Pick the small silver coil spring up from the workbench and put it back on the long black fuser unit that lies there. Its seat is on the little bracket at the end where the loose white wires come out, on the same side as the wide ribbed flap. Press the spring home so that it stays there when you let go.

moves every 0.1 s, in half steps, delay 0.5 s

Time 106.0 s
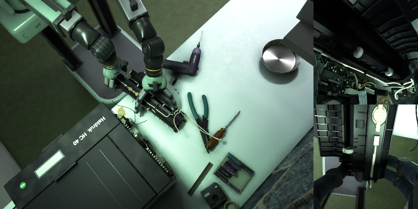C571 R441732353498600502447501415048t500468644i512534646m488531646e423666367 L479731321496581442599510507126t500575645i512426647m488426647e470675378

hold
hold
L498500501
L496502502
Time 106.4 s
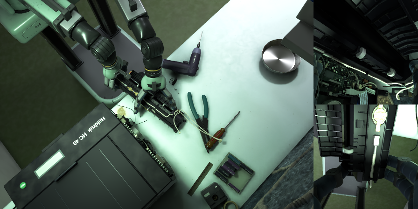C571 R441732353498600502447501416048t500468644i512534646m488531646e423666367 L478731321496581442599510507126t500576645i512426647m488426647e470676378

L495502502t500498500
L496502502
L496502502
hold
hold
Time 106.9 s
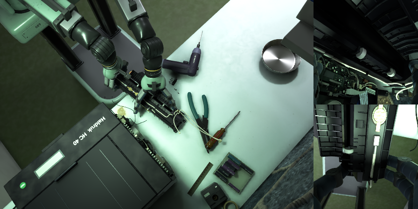C571 R441732353498600502446501416048t500468644i512534646m488531646e423666367 L478731321496581442599510507126t500575646i512426647m488426647e470676378

hold
L501500502t500500501
L501502502
L501504502
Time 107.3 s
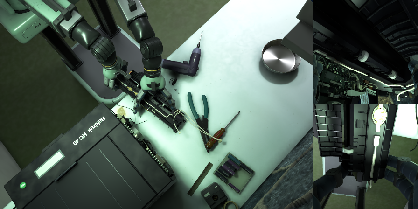C571 R441732353498600502446501416048t500468644i512534646m488531646e423666367 L477732321496581442599510507126t500574645i512426647m488426647e469676378

hold
Lt500501499
hold
L500500500
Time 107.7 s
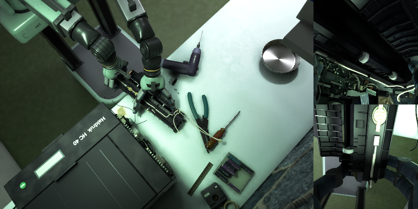C571 R441732353498600502446501416048t500468644i512534646m488531646e423666367 L477732321495581442599510507126t500575646i512426647m488426647e469676379

hold
hold
hold
hold
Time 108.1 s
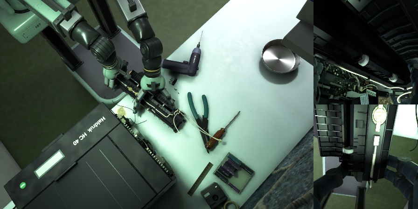C571 R441732353498600502446501416048t500468644i512534646m488531646e423666367 L477733321495581442599510507126t500574646i512426647m488426647e469677379

L513488523
L526476543
L532460547
L532452536
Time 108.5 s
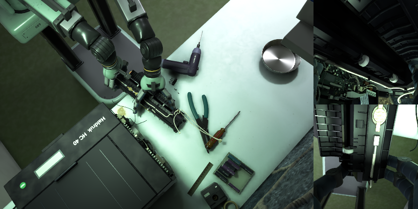C571 R441732353498600502447501416048t500468644i512534646m488531646e423666367 L477733321496581442599510507126t500575645i512426647m488426647e469677379

L523460521i500501500
hold
hold
hold
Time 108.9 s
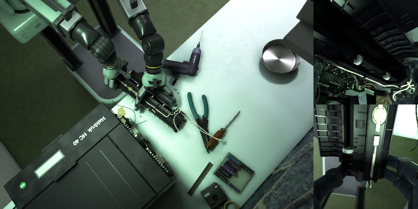C571 R441732353498600502447501415048t500468644i512534646m488531646e423666367 L480731325496581442599510507126t500575645i512426647m488426647e470676381

hold
hold
hold
hold
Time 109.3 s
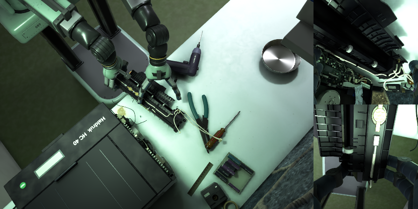C571 R441732353498600502447501415048t500468644i512534646m488531646e423666367 L483725329495581442599510507126t500575645i512426647m488426647e473671385

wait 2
L494502492
L490508483
L482514471
L482516464
L488514464
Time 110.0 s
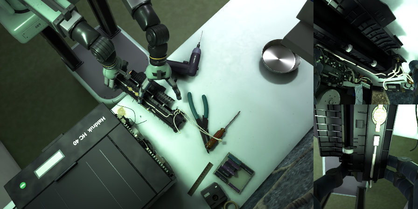C571 R441732353498600502447501415048t500468644i512534646m488531646e423666367 L483725329495581442599510507126t500575645i512426647m488426647e473671385

L497510469
L507506473
L514500478
L517496484
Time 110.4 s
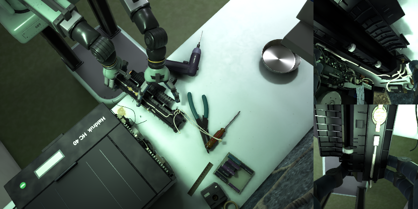C571 R441732353498600502447501416048t500468644i512534646m488531646e423666367 L481727325495581442599510507126t500575645i512426647m488426647e472672382

L516492486
L515490489
L513488490t500501500
L510490493
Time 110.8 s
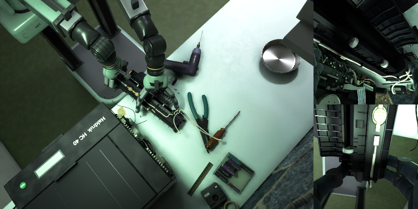C571 R441732353498600502447501416048t500468644i512534646m488531646e423666367 L481728320495581442599510507126t500575645i512426647m488426647e472674377

hold
L499492503t500503499
L492488510t500504498
L486482517t500505498
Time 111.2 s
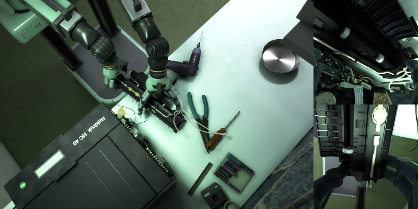C571 R441732353498600502446501416048t500468644i512534646m488531646e423666367 L483728318495581442599511507126t500574646i512426647m488426647e474673375

L483476525
L484476527
L488478527t500499500
L493484519
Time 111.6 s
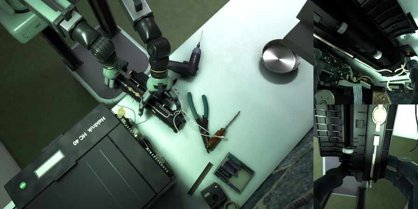C571 R442732353498600502446501416048t500468644i512534646m488531646e423666367 L484727318495581442599511507126t500573647i512426647m488426647e475672375

Lt500498501
hold
hold
hold
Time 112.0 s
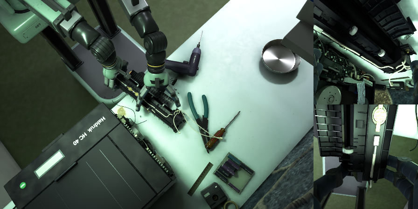C571 R441732353498600502446501416048t500468644i512534646m488531646e423666367 L481723322496581442599510507126t500577645i512426647m488426647e472669379

L501486502t500488500i500512500m500512500
L502472504
L507450506t500490499i500511499m500511499
R500496500 L510434507503498501500t500493499i500510499m500510499
R491496495 L520434506508496503500t500493500i500511500m500511500
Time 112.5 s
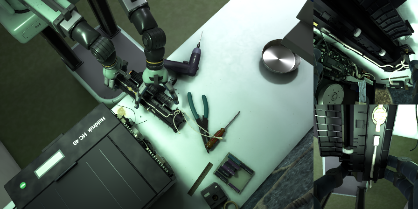C571 R441732353498600502446501416048t500468644i512534646m488531646e423666367 L481722323495581442599510507126t500575646i512426647m488426647e472668380

R482496489500502500500 L532444503511492506500t500494500i500512500m500512500
R471496480 L539464500516490506500t500493500i500513500m500512500
R465496476501504502500 L543482498517490508500t500493499i500512495m500512496
R462494475504506498500 L542494496519490507500t500493500i500512491m500512492
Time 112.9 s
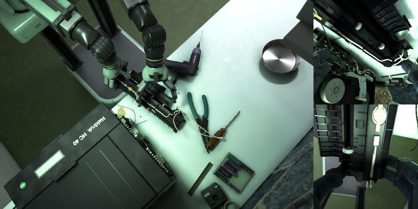C571 R441732353498600502446501416048t500468644i512534646m488531646e423666367 L481716324495581442599511507105t500563646i512440646m488440647e472663381

R466494478508508494500 L540502497517488508500t500492500i500513485m500514485
R470492483515506489500 L540506497519488507500t500491498i500512488m500512487
R476490487521504484500 L539508498519488507500t500490494i500511492m500511491
R478490490524504480500t500534487i500472493m500475492 L538512496519488507500t500490490i500510497m500510497
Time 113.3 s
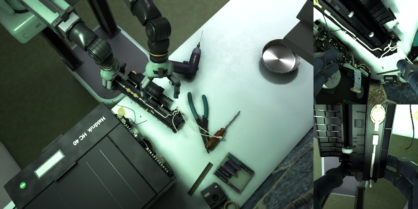C571 R438732350498600502447501415047t500467644i512533646m488531646e420666365 L487709324495585448598513512082t500554646i512455646m488454646e477656378

R481488493528504479500 L538514496517486508500t500489487i500513499m500512499
R480490494529502476500 L538514496516486506500t500489489i500512500m500512500
R481490493529502476500 L536514497516488506500t500491493i500505500m500507500
R481492493529502476500 L531514497515490504500t500493497i500505500m500505500
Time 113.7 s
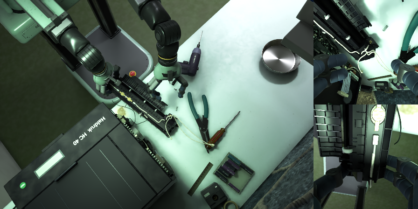C571 R433732347504600509445509417048t500467644i512533646m488531646e414665360 L493710324494590457597516520056t500544644i512471631m488470631e484654372

R481492493529502478500 L525510497512492503500t500494499i500503500m500503500
R480492494529502478500 L517506499508494503500t500495500m500503500
R479494492529502478500 Lt500492500
R479494492529500476500
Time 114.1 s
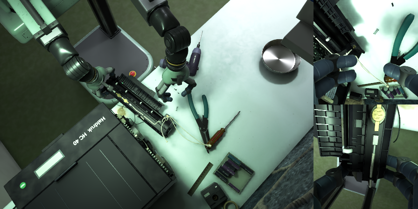C571 R431731347515597521447526419048t500467645i512533646m488531646e408666354 L499712324494593464595517528032t500532631i512482631m488482631e488654368

R481496491529500476500 Lt500494500
R481496493528502479500 Lt500495500
R484496494524502480500 Lt500500499
R487496495519502485500 Lt500499499i500502499m500502499
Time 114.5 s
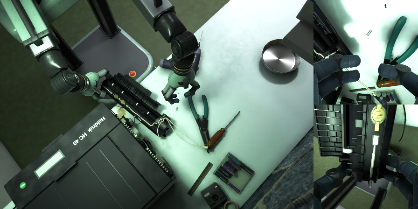C571 R428730346527589536451545425048t500467645i512533646m488531646e400669346 L503714323493595470593517533022t500525629i512485631m488485631e493655363

R490498498515500489500 Lt500501500i500501500m500500501
Lt500497499i500501499m500501499
Lt500495499i500502499m500502499
Lt500497501i500499501m500499500
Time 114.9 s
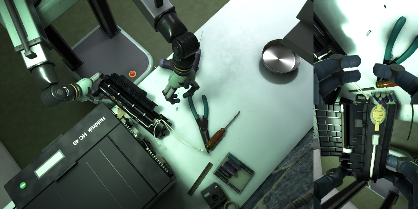C571 R425729345540577550459563435048t500467645i512533646m488531646e392675337 L503714323493595470593517533014t500517629i512486631m488486630e493655363

Lt500499501i500499501
hold
hold
hold
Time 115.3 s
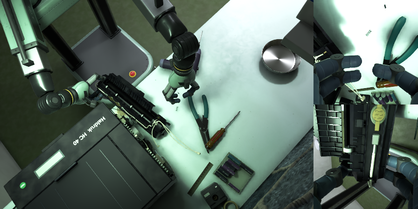C571 R424729345544572554462569439048t500467645i512533646m488531646e389677334 L503714323493595470593517533012t500516628i512487630m488487630e493655363

hold
hold
hold
hold
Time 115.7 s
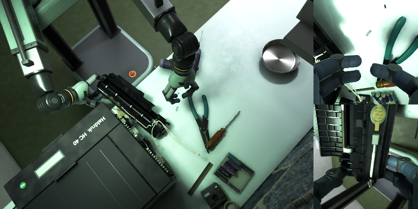C571 R424729345544572554462569439048t500467645i512533646m488531646e389677334 L503714323493595470593517533011t500515629i512486631m488486630e493655363

hold
hold
L498508501
L497520499
L494540496500498500500
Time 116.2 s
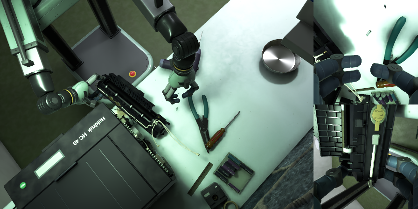C571 R424729345544572554462569439048t500467645i512533646m488531646e389677334 L503714323493595470593517533012t500515629i512486631m488486630e493655363

L492558493
L490570492
L489572490500498500500
L489570490
L489562490
L490550492
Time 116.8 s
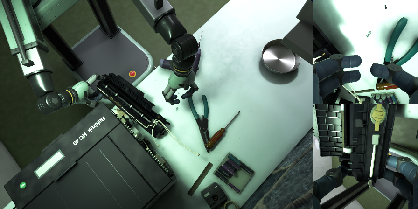C571 R424729345544572554462569439048t500467645i512533646m488531646e389677334 L502717323493595470593517534012t500515629i512486631m488486630e493658362

L493538494
L497522497
hold
L500502500
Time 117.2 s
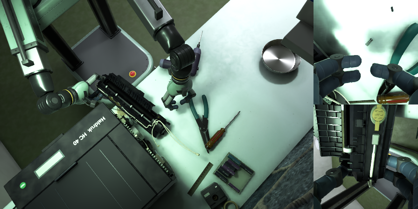C571 R424729345544572554462569439048t500467645i512533646m488531646e389677334 L501729321493595470592517535012t500515629i512486631m488486630e492667361

hold
hold
hold
L501506502
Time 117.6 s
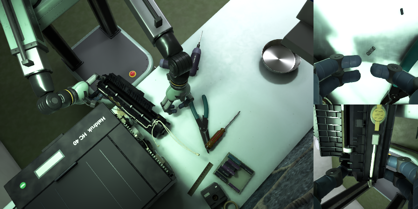C571 R424729345544572554462569439048t500467645i512533646m488531646e389677334 L499736320494595470592517535012t500515629i512486631m488486630e491673360

L501514502
L502524504
L503528503
L503526503
L501520502
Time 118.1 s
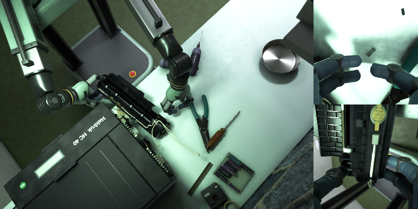C571 R424729345544572554462569439048t500467645i512533646m488531646e389677334 L499737320494595470592517535012t500515629i512486631m488486630e490674360

L501512502
hold
hold
Lt500496501i500505500m500505500
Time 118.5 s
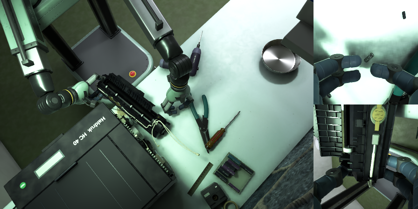C571 R424729345544572554462569439048t500467645i512533646m488531646e389677334 L500740320494595470592517535012t500515629i512486631m488486630e491677360

Lt500496501
Lt500496501i500505500m500505500
Lt500497500i500505500m500505500
L500502500t500497500i500505500m500505500
Lt500497500m500505500
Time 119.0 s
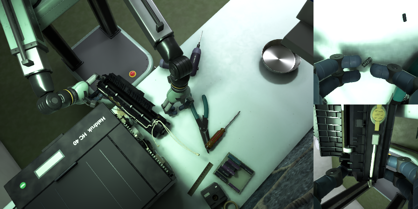C571 R424729345544572554462569439048t500467645i512533646m488531646e389677334 L500742320494595470592517535011t500514629i512486631m488486630e491679360

Lt500501500i500500501m500500499
Lt500500499i500501500m500500499
Lt500498498i500502499m500501499
hold
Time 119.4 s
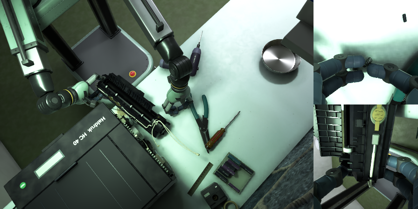C571 R424729345544572554462569439048t500467645i512533646m488531646e389677334 L500742320494595470592517535001t500510629i512492630m488492631e491679360

Li500503499m500502499
Lt500498499
L501498502
L501492502
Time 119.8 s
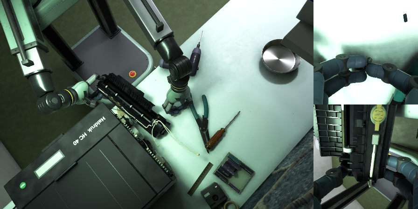C571 R424729345544572554462569439048t500467645i512533646m488531646e389677334 L500742320493595470592517535000t500509629i512493630m488494630e491679360

L501484502
L500476500
L500472500t500499500i500501500m500500501
L500474500
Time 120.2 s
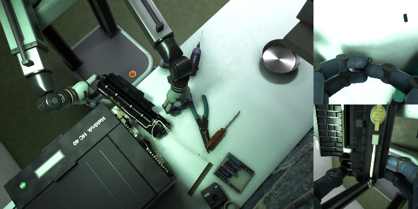C571 R424729345544572554462569439048t500467645i512533646m488531646e389677334 L500742320493595470592517535000t500508628i512494630m488496629e491679360

L500478500
Li500502499
hold
hold
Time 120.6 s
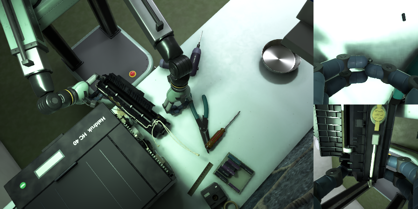C571 R424729345544572554462569439048t500467645i512533646m488531646e389677334 L500741320494595470592517535000t500508628i512494630m488496629e491678360

hold
L502488504
L503474507
L504450514496502502500
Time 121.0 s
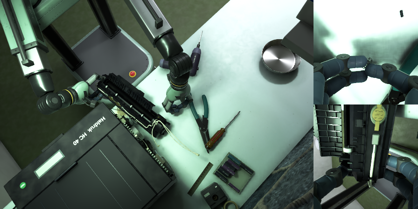C571 R424729345544572554462569439048t500467645i512533646m488531646e389677334 L500737320494595470592517535000t500508629i512494630m488496630e491675360

L502434519491506504500
L496430520479514507500
L486436517472520511500
L480444514465524514500
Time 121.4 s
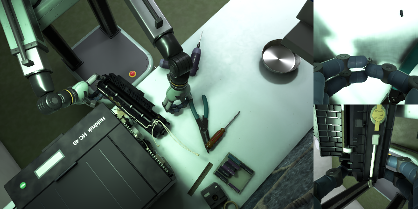C571 R424729345544572554462569439048t500467645i512533646m488531646e389677334 L500736321494595470592517535000t500508629i512494630m488496630e491673360

R501496497 L476452511462524513500
R503496497502498499500 L472458506459522512500
R503496497502496499500 L469462503457520511500
R505498496502494499500 L464464499456518509500
